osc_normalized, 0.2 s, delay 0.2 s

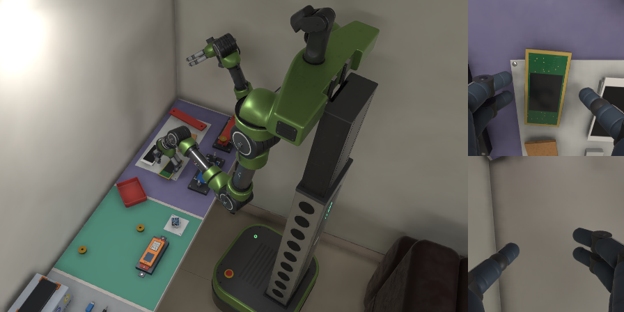R 603 -184 1227, 73 14 -67, -5 99 16, 58, tips 0 -38 146, 12 37 147, -12 37 147. L 529 124 865, -1 0 -100, 100 9 -2, 72, tips 0 45 145, 12 -44 146, -12 -44 147. Base. Camera -318 1097 2445, 31 -57 -76, -84 -54 7

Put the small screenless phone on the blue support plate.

[0.000, 0.000, 0.000, 0.000, 0.000, 0.000, 0.08, 0.000, 0.000, 0.000, 0.000, 0.000, 0.000, 0.000, 0.000, 0.000, 0.008, -0.058, -0.084, 0.000, 0.000, 0.000, -0.15, 0.000, 0.000, 0.000, 0.000, 0.000, 0.000, 0.000, 0.000, 0.000, 0.000, 0.000, 0.000]
